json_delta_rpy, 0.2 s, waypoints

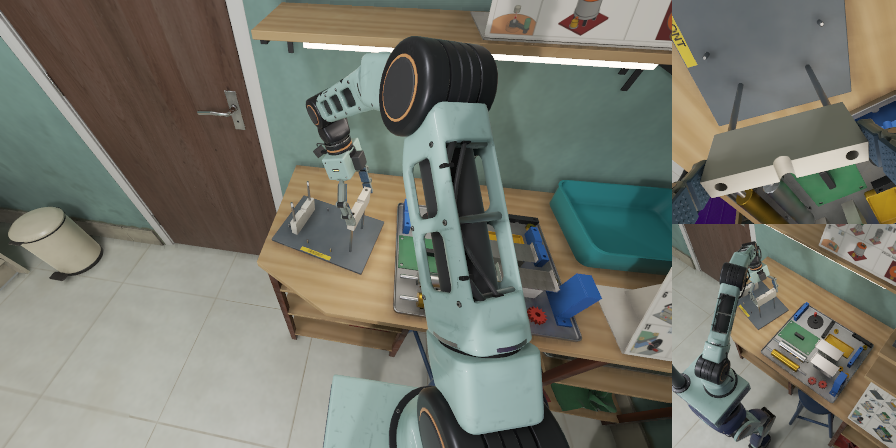R 539 155 169, -10 -34 -94, 96 -28 -1, 123. Base. Camera -4 146 738, 63 9 -77, 14 -99 0

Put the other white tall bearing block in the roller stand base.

{"arm": {"position": {"x": 0.0, "y": 0.0, "z": -24.0}, "grip": 0.82}, "base": {"forward": -0.1, "left": 0.0, "turn_left": 0.0}}
